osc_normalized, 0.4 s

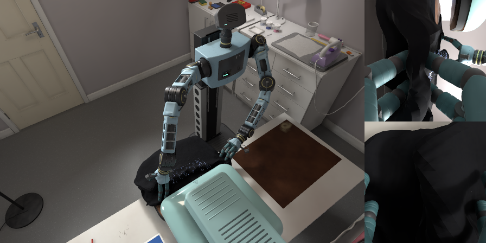R 404 -706 843, 0 -38 -93, -100 9 -4, 112, tips 18 -65 131, 19 66 131, -19 66 131, -19 -64 132. L 448 -303 836, 22 -96 -19, 4 -19 98, 0, tips 18 0 128, 19 -16 129, -19 -18 130, -19 0 128. Camera 995 -825 1991, -59 31 -74, 53 85 -7

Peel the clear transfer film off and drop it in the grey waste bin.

[-0.039, 0.009, 0.027, -0.011, -0.101, 0.002, -0.50, 0.000, 0.011, -0.008, 0.000, -0.004, -0.015, 0.000, 0.016, -0.022, 0.000, -0.007, -0.014, -0.002, 0.000, 0.001, 0.000, 0.000, 0.000, 1.00, 0.000, 0.000, 0.000, 0.000, 0.000, 0.000, 0.000, 0.000, 0.000, 0.000, 0.000, 0.000]
